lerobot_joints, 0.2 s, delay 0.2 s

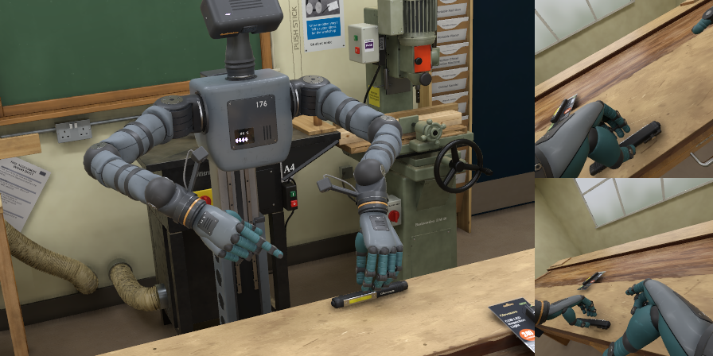R joints 78 53 -81 74 -54 35 -161, 595 -155 152, 2 83 -56, 100 -3 -2, 71, tips 15 -12 123, 15 104 124, 6 44 74, -10 40 66, -22 39 60. L joints 77 19 -82 60 62 -50 45, 629 31 40, -1 -23 -97, -100 10 -1, 21, tips 16 -25 125, 21 -62 126, 4 -60 126, -13 -59 121, -27 -59 109. Torso joints 767. Camera 1873 -595 710, -90 32 -30, 35 93 -7
{"right_j1.pos": 78.4, "right_j2.pos": 53.1, "right_j3.pos": -81.0, "right_j4.pos": 73.8, "right_j5.pos": -53.9, "right_j6.pos": 35.1, "right_j7.pos": -160.9, "right_grip.pos": 74, "right_thumb_x.pos": 15.1, "right_thumb_y.pos": -12.3, "right_thumb_z.pos": 122.9, "right_index_x.pos": 15.3, "right_index_y.pos": 104.1, "right_index_z.pos": 124.2, "right_middle_x.pos": 6.0, "right_middle_y.pos": 43.8, "right_middle_z.pos": 74.2, "right_ring_x.pos": -9.7, "right_ring_y.pos": 40.2, "right_ring_z.pos": 66.2, "right_little_x.pos": -21.6, "right_little_y.pos": 39.0, "right_little_z.pos": 59.6, "left_j1.pos": 77.3, "left_j2.pos": 18.6, "left_j3.pos": -81.8, "left_j4.pos": 59.7, "left_j5.pos": 62.2, "left_j6.pos": -49.8, "left_j7.pos": 45.2, "left_grip.pos": 22, "left_thumb_x.pos": 15.5, "left_thumb_y.pos": -25.1, "left_thumb_z.pos": 124.8, "left_index_x.pos": 20.7, "left_index_y.pos": -62.0, "left_index_z.pos": 126.1, "left_middle_x.pos": 3.9, "left_middle_y.pos": -60.3, "left_middle_z.pos": 125.6, "left_ring_x.pos": -12.5, "left_ring_y.pos": -58.9, "left_ring_z.pos": 121.2, "left_little_x.pos": -26.7, "left_little_y.pos": -59.3, "left_little_z.pos": 108.5, "t1.pos": 767.5}

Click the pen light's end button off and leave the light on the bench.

{"right_j1.pos": 78.5, "right_j2.pos": 53.1, "right_j3.pos": -81.0, "right_j4.pos": 73.7, "right_j5.pos": -54.0, "right_j6.pos": 35.2, "right_j7.pos": -160.8, "right_grip.pos": 75, "right_thumb_x.pos": 15.2, "right_thumb_y.pos": -12.5, "right_thumb_z.pos": 122.6, "right_index_x.pos": 15.4, "right_index_y.pos": 106.0, "right_index_z.pos": 123.6, "right_middle_x.pos": 6.0, "right_middle_y.pos": 43.9, "right_middle_z.pos": 74.2, "right_ring_x.pos": -10.0, "right_ring_y.pos": 40.2, "right_ring_z.pos": 66.6, "right_little_x.pos": -20.5, "right_little_y.pos": 39.0, "right_little_z.pos": 59.7, "left_j1.pos": 78.5, "left_j2.pos": 31.5, "left_j3.pos": -76.0, "left_j4.pos": 69.6, "left_j5.pos": 76.0, "left_j6.pos": -49.3, "left_j7.pos": 40.2, "left_grip.pos": 68, "left_thumb_x.pos": 15.5, "left_thumb_y.pos": -3.3, "left_thumb_z.pos": 124.6, "left_index_x.pos": 20.8, "left_index_y.pos": -87.2, "left_index_z.pos": 125.9, "left_middle_x.pos": 3.9, "left_middle_y.pos": -87.4, "left_middle_z.pos": 125.3, "left_ring_x.pos": -12.6, "left_ring_y.pos": -87.3, "left_ring_z.pos": 121.3, "left_little_x.pos": -27.4, "left_little_y.pos": -90.0, "left_little_z.pos": 109.5, "t1.pos": 766.5}
